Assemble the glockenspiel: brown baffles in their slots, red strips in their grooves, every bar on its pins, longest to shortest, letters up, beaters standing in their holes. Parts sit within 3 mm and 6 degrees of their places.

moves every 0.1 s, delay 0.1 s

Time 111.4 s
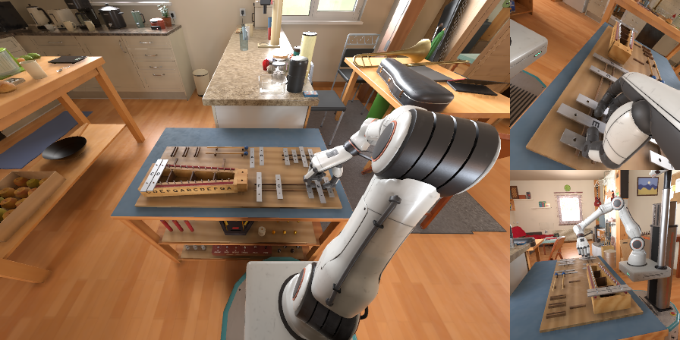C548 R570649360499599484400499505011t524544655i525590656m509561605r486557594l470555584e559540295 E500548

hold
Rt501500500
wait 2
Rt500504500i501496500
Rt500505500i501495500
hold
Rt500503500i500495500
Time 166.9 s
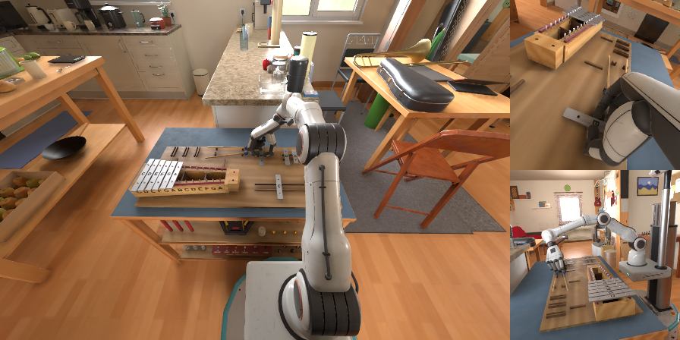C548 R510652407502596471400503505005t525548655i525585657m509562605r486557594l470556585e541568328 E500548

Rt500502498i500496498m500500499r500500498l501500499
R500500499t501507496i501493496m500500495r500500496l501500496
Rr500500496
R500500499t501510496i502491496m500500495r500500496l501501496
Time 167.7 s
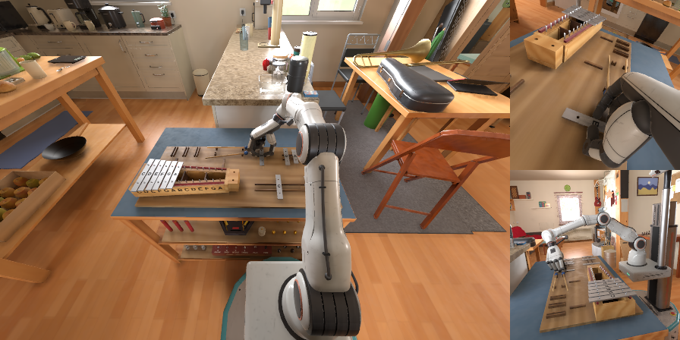C548 R510652407502596471400503505005t525547655i526584657m509562597r486557586l470557578e541568328 E500548

Rt500510496i501491496m500500496r499501496l500501497
Rt501512495i502489495m500500496r499501496l500501497
Rm500501496
Rr500502498l500501498
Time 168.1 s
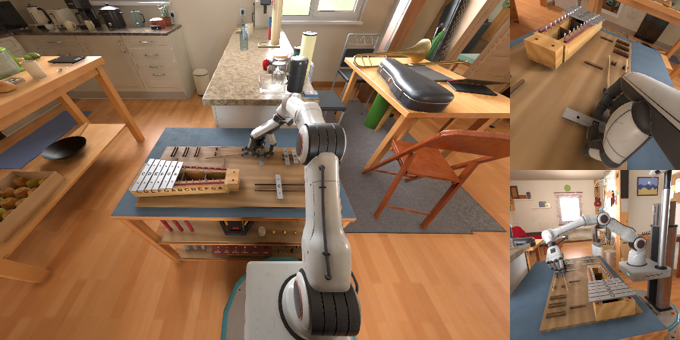C548 R510652407502596471400503505005t525547655i526584657m509562591r486558581l469558574e541568328 E500548

R501500499m500502498
R500496499
R498490498r499502499
R491482494t501510495i501491495
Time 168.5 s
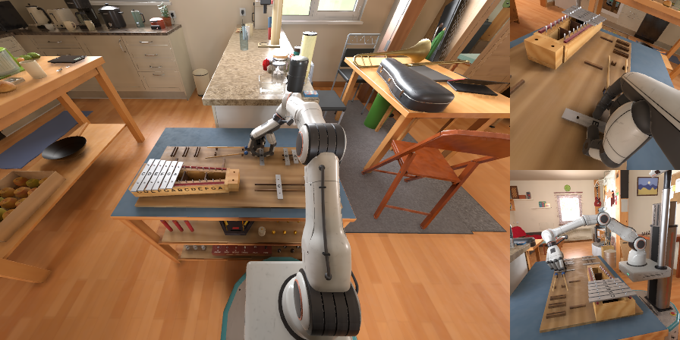C548 R510652406502596471400503505006t525547655i526584657m509564589r486559580l469559572e541568328 E500548

R483476490t500507497i500494497
R475469485t500506498i500495498r500501499
R469465482i501494497
R465466479t501506497
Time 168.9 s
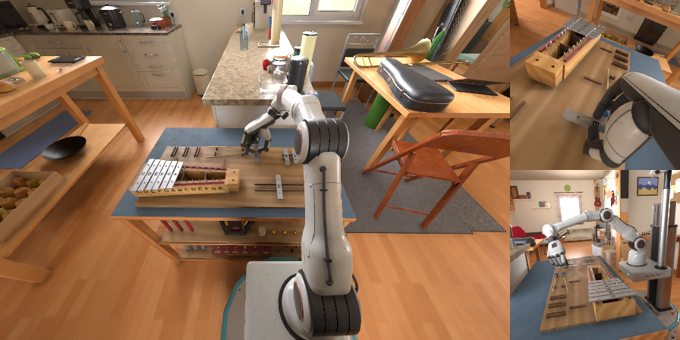C548 R501640402502596471400504505006t524547655i525584657m509564589r486561579l469559572e538562323 E500548

R462470478t501508497i501493497
R459476476t501509496i501492496
R457482475t501510496i502491496
R456489474499500500500t501509496i501492496
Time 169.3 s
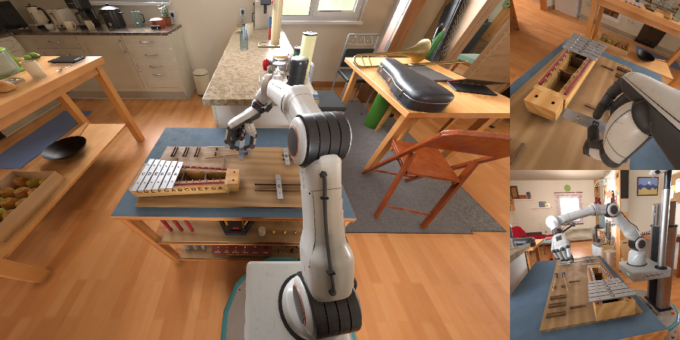C548 R484629392502596471400504505006t524547655i525584657m509564589r486561579l469559572e532553314 E500548

R455493474t501510495i502491495
R454495474t501511495i502490495
R456495474t501512494i502489494
R456495474
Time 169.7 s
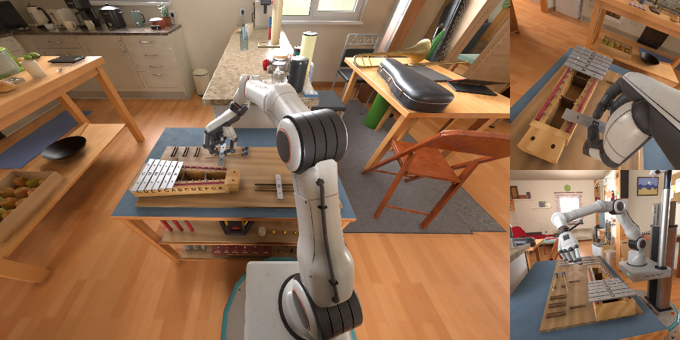C548 R464626381503595470400505505006t524547655i526584657m509564589r486561579l469559572e525549307 E500548

R455496474
R455499474
R456503474
R459507476
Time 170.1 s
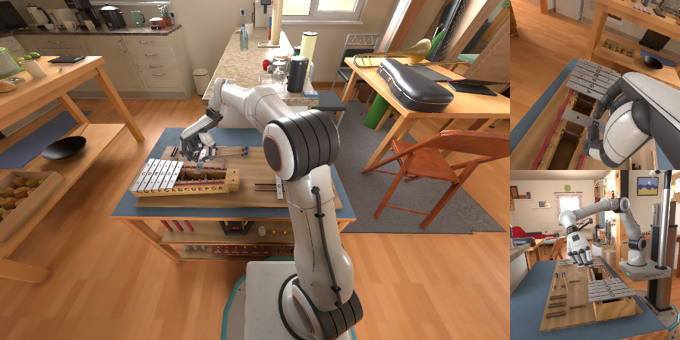C548 R443625374504595470400505504006t524547655i525584657m509564589r486561579l469559572e519546306 E500548

R464509479
R475509485
R486508491
R495504496
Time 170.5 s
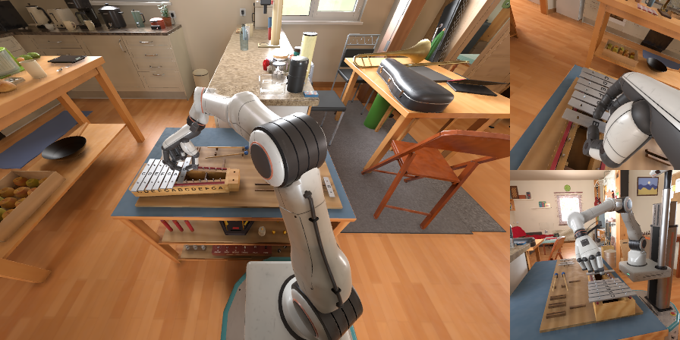C548 R429629367504595470400505504006t524547655i525584657m509564589r486561579l469559572e514546303 E500548

Rt501511495i502491495
Rt501507497i501494497
R501499500t501506497i501495498
hold
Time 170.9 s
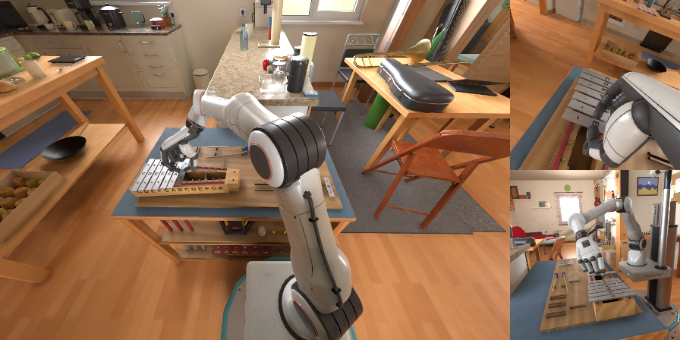C548 R428630366503596471400504504006t524547655i525584657m509564589r486561579l469559572e513546303 E500548

R499500499
R498500499499500500500
R497501500
R497501500499500500500
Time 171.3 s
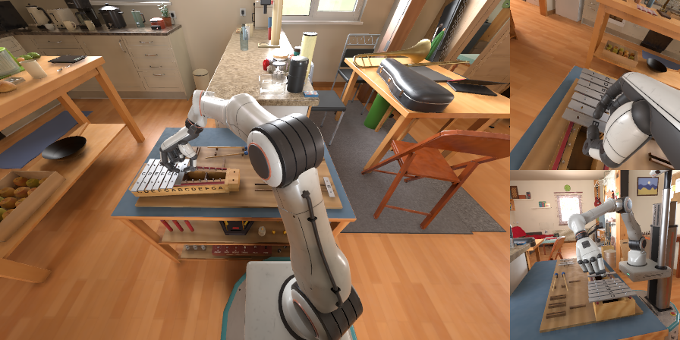C548 R427631366503595470400504504006t525547655i525584657m509564589r486561579l469559572e513547304 E500548

R497500499499500501500
R497501499
R499502500
R500502499
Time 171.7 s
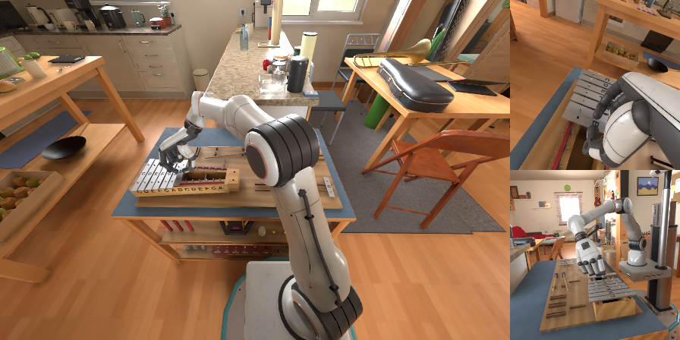C548 R425632366502595469400504504006t525547655i525584657m509564589r486561579l469559572e512548305 E500548

R501502499500500500500
R501503499
R501504500
R501504499
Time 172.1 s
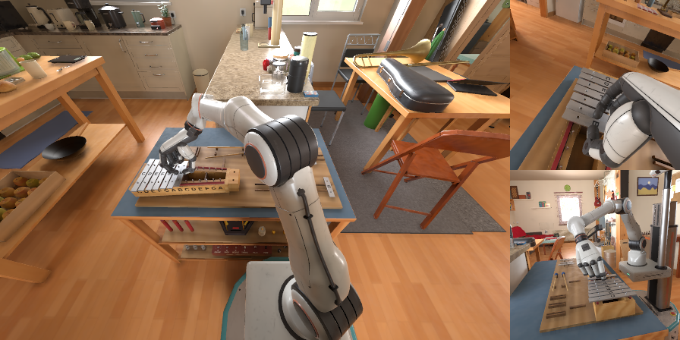C548 R425633366502595468400504504006t525547655i525584657m509564589r486561579l469559572e512548305 E500548

R501504499
R501499499
Rt501507497i501494497
hold
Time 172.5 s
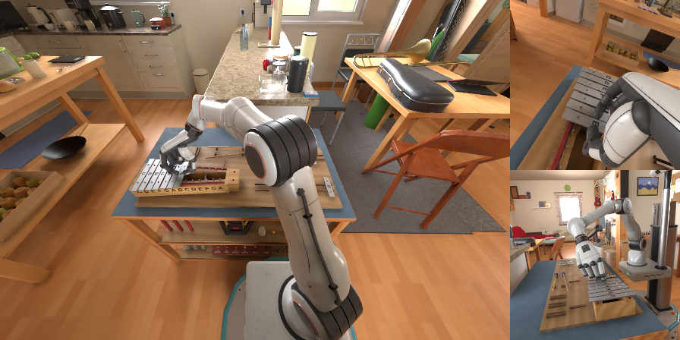C548 R425634366502595468400504504006t525546655i526584657m509564589r486561579l469559572e511548306 E500548

hold
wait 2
Rt500507497i501495497
Rt500503499i500498499
Rt500499500i500501500
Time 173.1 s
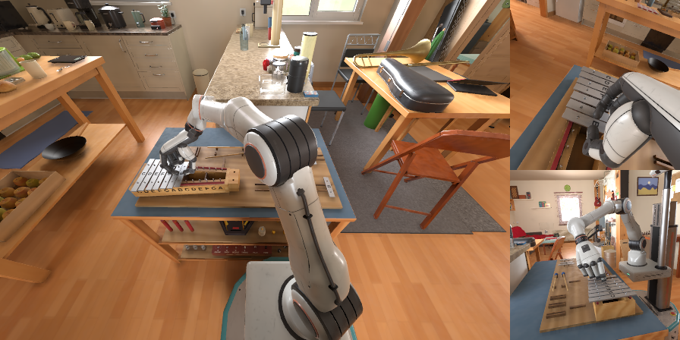C548 R425634366502595468400504504006t525546655i526584657m509564589r486561579l469559572e511548305 E500548

hold
Rt500498500i500502500
Rt500497500i499503500
Rt500496500i499504500
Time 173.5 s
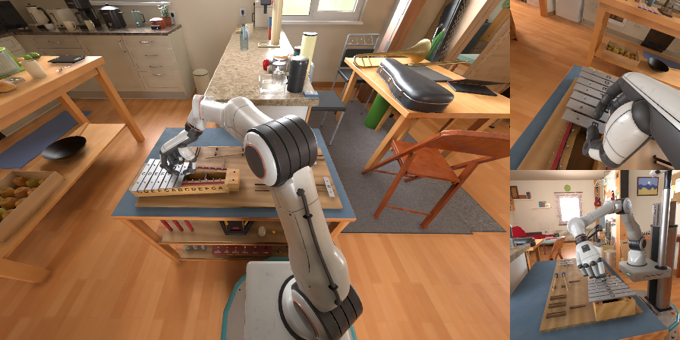C548 R425634366502595469400504504007t525546655i526584657m509564589r486561579l469559572e511548305 E500548

Rt500498500
Ri500503500
hold
hold
R501496499r501500500l499500500
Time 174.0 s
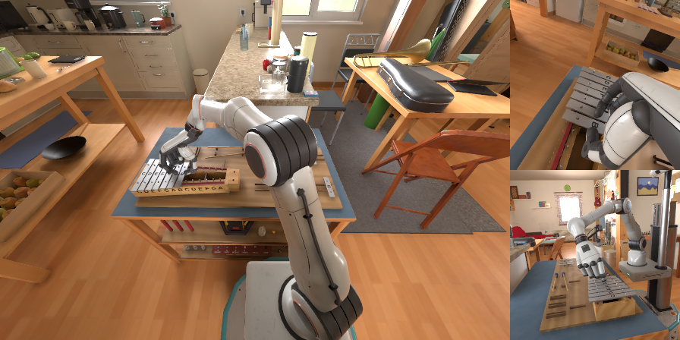C548 R425634366502595469400504504013t524542655i525589656m509564589r486561579l469559572e511548305 E500548

R502491499i500500501
R509485499i500501500m500499505r500499502l500499502
R520481498501500500500t500501500m500499508r499497509l502497508
R534481498i500500499m500499508r499499507l501498505
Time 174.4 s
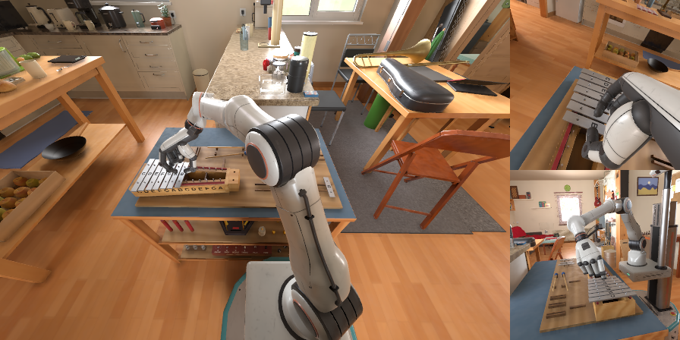C548 R427631366502595469400504504013t524543655i525590657m509564590r487561580l468559572e513547304 E500548

R547483497502500501500m500500509r500499504l502497505
R554489497502500501500i500499500m500499508r500497505l501498504
R556493497502499500500m500499506r500497505
R556499497502499499500m500500503r500499506
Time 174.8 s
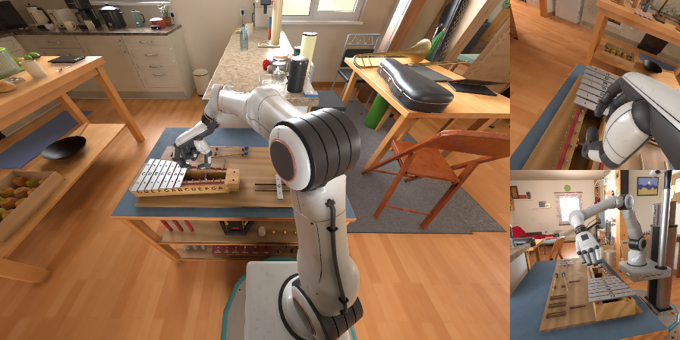C548 R445624365500596472400502505011t525543655i525590656m509562602r486558588l470555580e523540296 E500548

R555503496502499499500m500500502r500500502l501501502
R555506496502499499500r500501502
R555508497502500499500l500501502
R555509497501500499500
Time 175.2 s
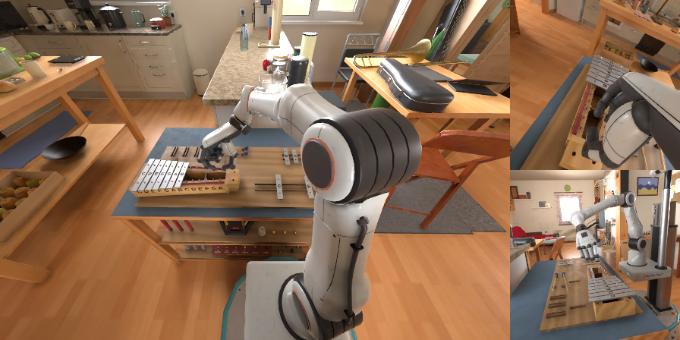C548 R469626364499597476400501505011t525543655i525589656m509562605r486556593l470555583e532535288 E500548

R555509497501499499500
R555510497502499499500
R555511497502499499500
R554514497502499499500
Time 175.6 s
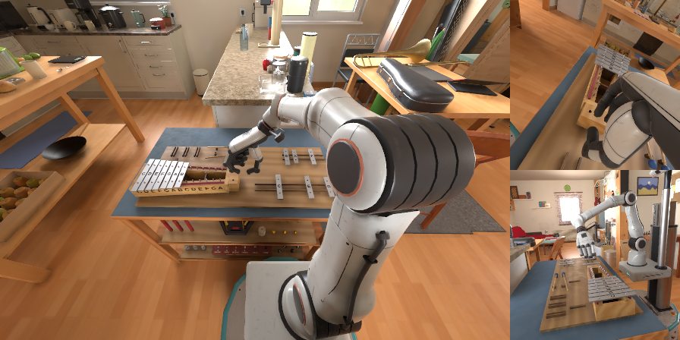C548 R493630363499598480400500505011t525543655i525589656m509562605r486557594l469556584e537534283 E500548

R552518497501500499500
R549521497501500499500
R546523498501499499500
R536520498501499499500
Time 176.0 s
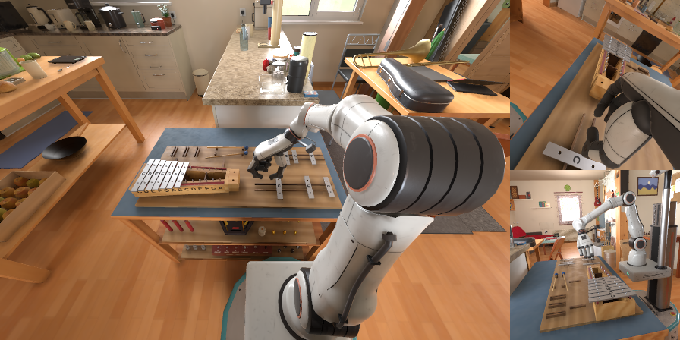C548 R516637362498599483400498505011t525543655i525589656m509562605r486557594l469556584e542534283 E500548

R526515498
R514508499
hold
R501500500501500499500
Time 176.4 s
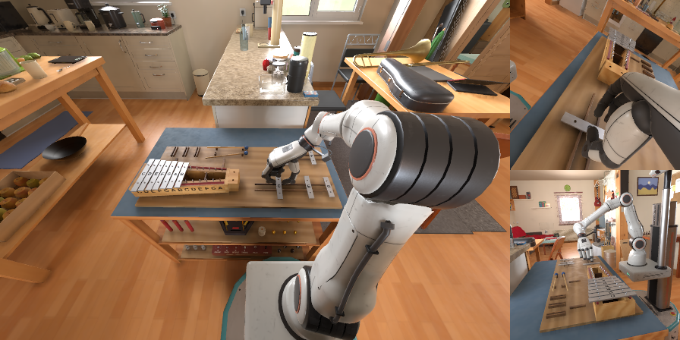C548 R527644362497599484400498505011t525543655i525589656m509562605r486557594l469556584e545535286 E500548

R500499500
R500499499
R500500498
R501502498
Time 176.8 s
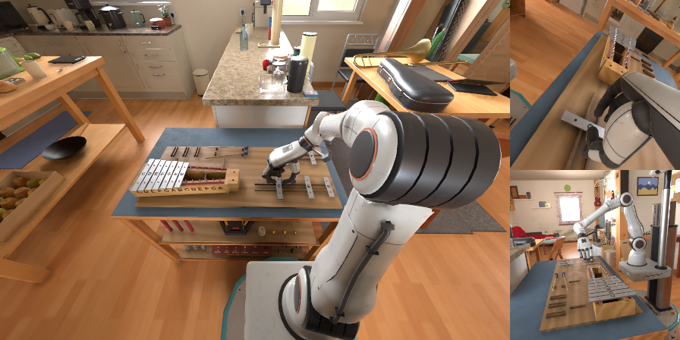C548 R527644362498599485400499505011t525543655i525589656m509562605r486557594l469556584e544534286 E500548

R501504498
R500504498
R500504498
R500504499
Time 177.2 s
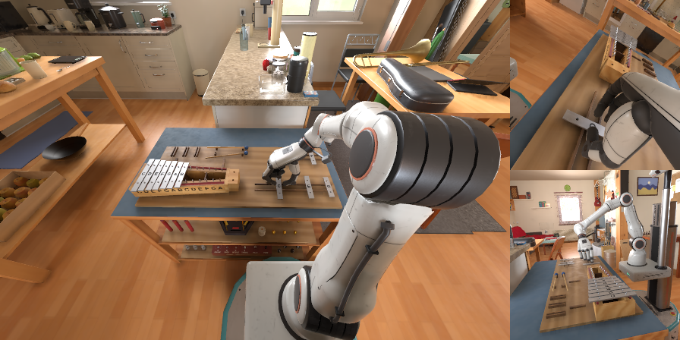C548 R527646361498599485400499505011t525543655i525589656m509562605r486557594l469556584e545534286 E500548

R501504499
R501504499
R500504499
R500504500
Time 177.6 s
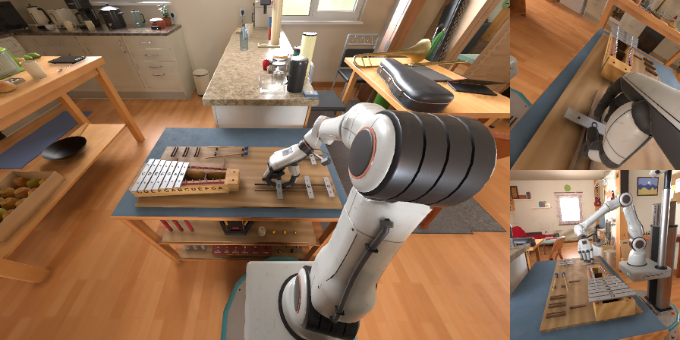C548 R528648361498599485400499505011t525543655i525589656m509562605r486557594l469556584e545535287 E500548

hold
hold
hold
R500500499t500504499i500496500
Rt500505499i500495500
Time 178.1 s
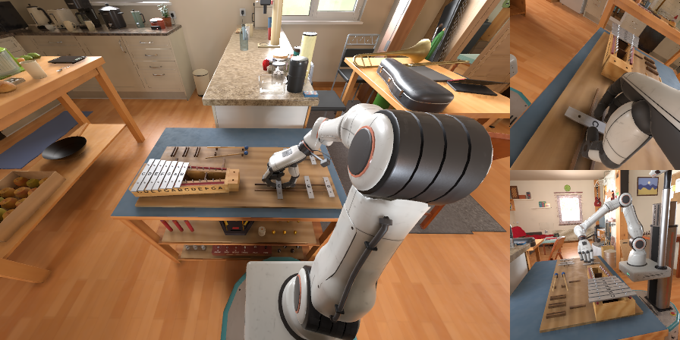C548 R528649361498599485400499504011t525543655i525589656m509562605r486557594l469556584e545535287 E500548

Rt500505500i500495500
Ri501495500
Rt500498500i500499500
Rt500502498i501495498m500500498r500500498l501500498
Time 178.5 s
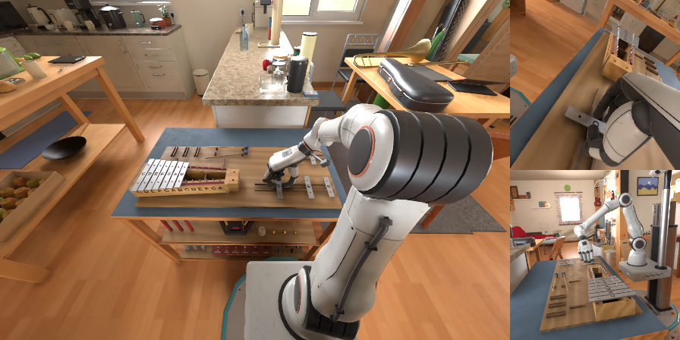C548 R527649361498599485400499504004t525548655i525585657m509562605r486557594l469556584e545535287 E500548

Rt501507496i502492495m500499495r500500496l501501496
Rt501512495i502488494r500500496
Ri502489495m500500495r500500496l501501496
Rm500500495r500500496l501501497
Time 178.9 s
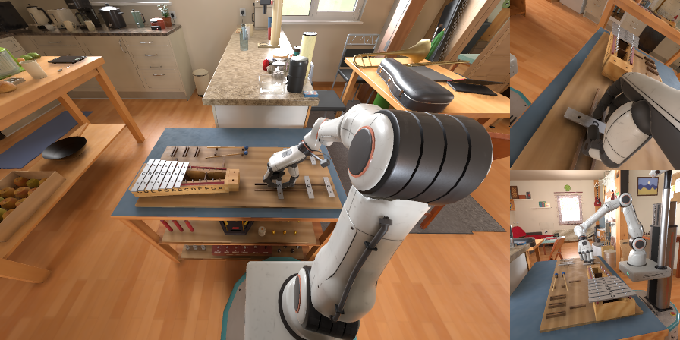C548 R527649361498599485400499504004t525547654i526584656m509561601r486557590l470556581e545535287 E500548

R500498500r500500496l501501497
R500494500m500500496r500501496l500501497
R497490499m500500496r500501496l500501497
R488485500
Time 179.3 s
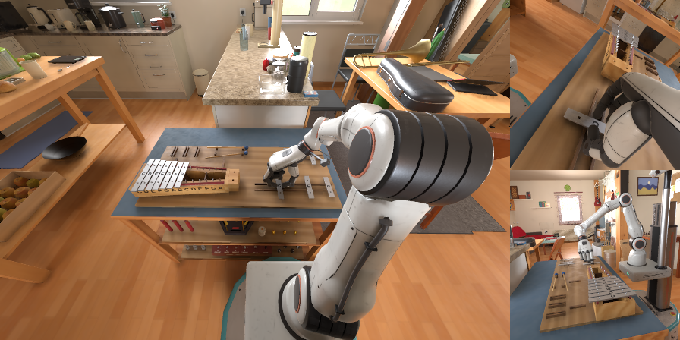C548 R527648361498599485400499504004t524547655i526584657m509561596r486557586l470558577e545535287 E500548

R478480501m500501496r499501496l500501497
R468477501
R460475501
R456476501t502512495m500502498r500502499
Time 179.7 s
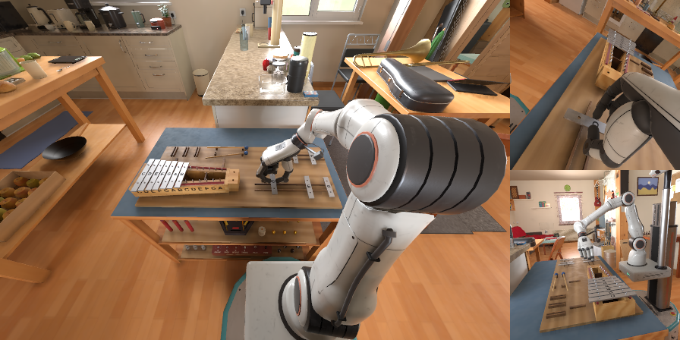C548 R518640362499599485400499504005t524547655i526584657m509562591r486558581l469559573e542534283 E500548

R453478502
R452482502
R451485502r499502499l500500499
R451489502
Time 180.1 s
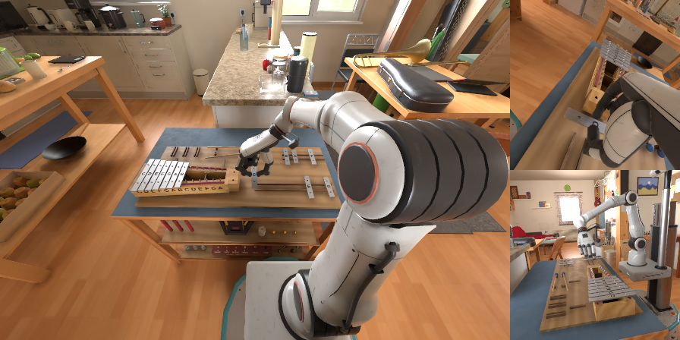C548 R498631363500599484400500504006t525547655i526584657m509564589r486560580l469559573e538533280 E500548

R450490502
R451491502500501502500
R450491502
R449492502
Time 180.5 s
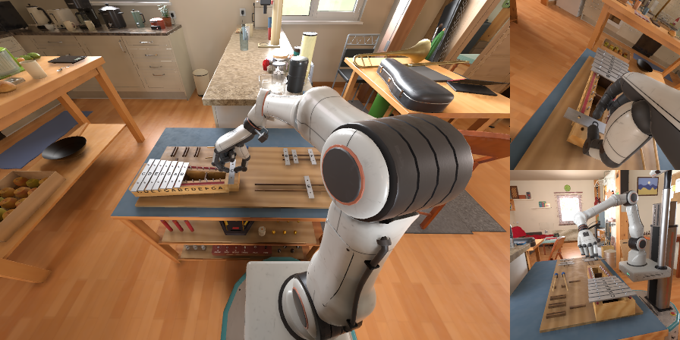C548 R476627364500599484400500505006t525547655i526584657m509564589r485561579l469559572e534534283 E500548

R450494502
R451498502
R451502502
R454507502
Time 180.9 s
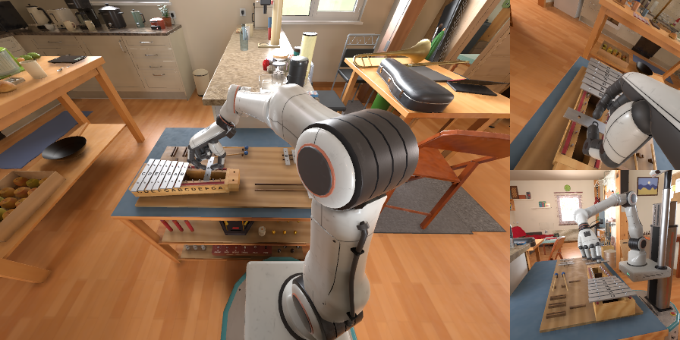C548 R453624365500599484400500505006t525547655i526584657m509564589r485561579l469559572e528536288 E500548

R461510502
R474510501
R486509501
hold
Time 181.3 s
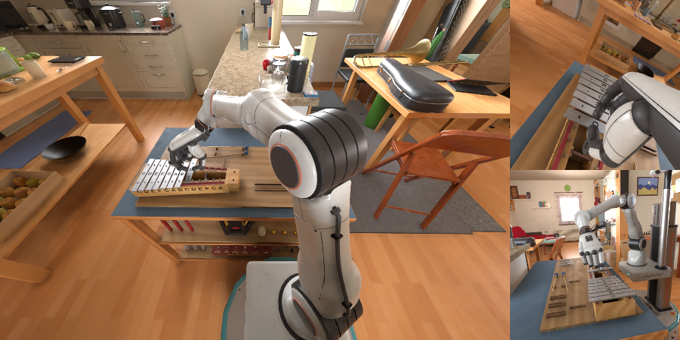C548 R436628366499599483400500505006t525547655i526584657m509564589r485561579l469559572e520539294 E500548

R500500500500500501500
hold
hold
R501500499501500501500
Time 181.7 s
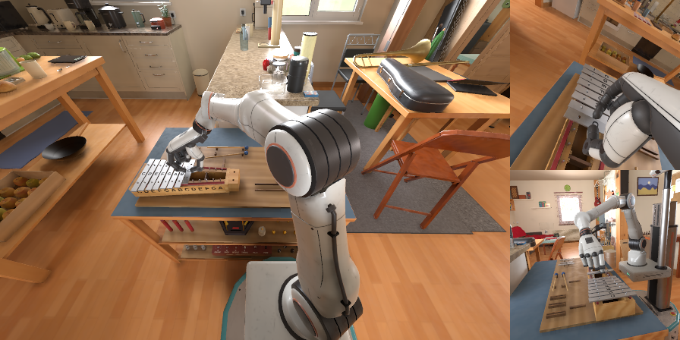C548 R434629366499599484400499505006t525547655i526584657m509564589r485561579l469559572e520540295 E500548

R500500499
R499501500
R498501500500501500500
R497501500
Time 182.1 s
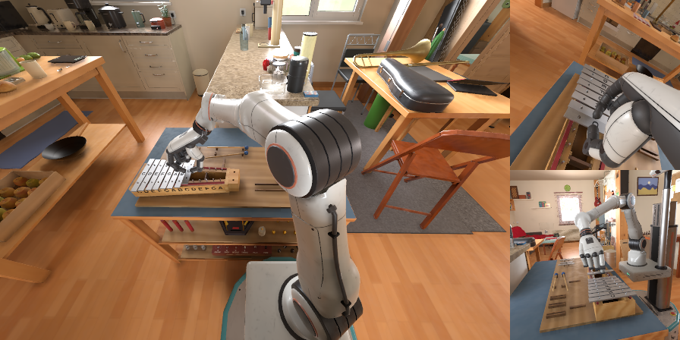C548 R434630366498599484400499504006t525547655i526584657m509564589r485561579l469559572e520540295 E500548

R497500499
R498501499501500501500
R500502499
R501502499
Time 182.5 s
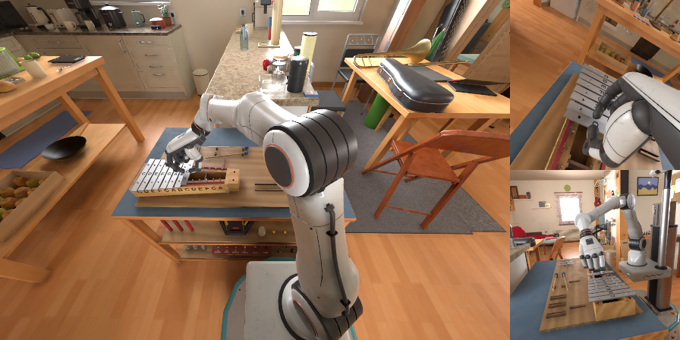C548 R432631366498599485400498505006t525547655i526584657m509564589r485561579l469559572e519540295 E500548

R501503500
R501504499
R501504499
R501503499
